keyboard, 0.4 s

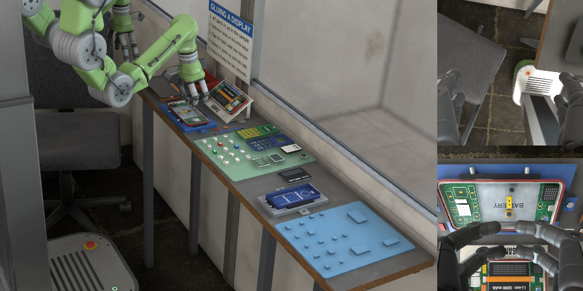R -33 916 1888, 15 99 8, -49 0 87, 15, tips 18 -18 131, 18 13 131, -18 14 131, -18 -13 130. L -297 883 2175, 0 100 0, 57 0 -82, 126, tips 18 74 147, 18 -74 147, -18 -74 147, -18 74 147. Base. Camera 961, 2 49 87, 100 -5 0

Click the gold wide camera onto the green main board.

R> f3 s1 e1 x6 thumb 0 2 0 index 0 1 0 middle 0 1 0 ring 0 -1 0
